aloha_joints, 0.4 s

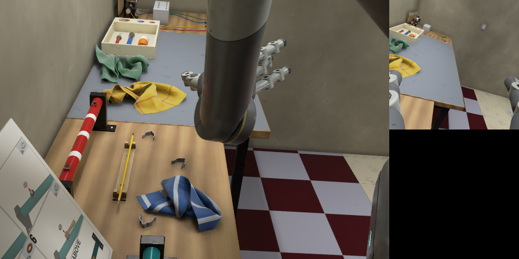R joints -29 45 -36 135 -125 71 -128, 501 -298 252, 31 -95 -8, -89 -32 33, 152, tips 0 -93 176, 30 121 160, 0 90 178, -30 121 160. Torso joints 837. Base. Camera 235 560 586, 31 -82 -48, -91 -40 9
[-0.505, 0.778, -0.630, 2.361, -2.186, 1.235, -2.237, 1.00, 0.000, -0.093, 0.176, 0.030, 0.121, 0.160, 0.000, 0.090, 0.178, -0.030, 0.121, 0.160, 0.837, 0.000, 0.000, 0.000]

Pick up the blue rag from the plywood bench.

[-0.505, 0.770, -0.628, 2.362, -2.183, 1.230, -2.237, 0.98, 0.000, -0.085, 0.176, 0.030, 0.124, 0.157, 0.000, 0.083, 0.178, -0.030, 0.124, 0.157, 0.837, 0.000, 0.000, 0.000]
